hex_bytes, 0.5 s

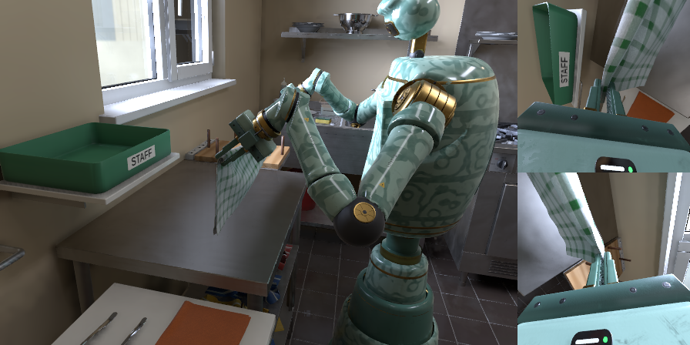R 70 274 1436, -74 64 18, -62 -77 16, 4. L -78 274 857, -74 64 19, 62 77 -16, 12. Base. Camera 1413, 1 34 94, 100 -3 0

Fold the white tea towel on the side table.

7B590A998800800800FFF8426EE998800800800FFF800800800
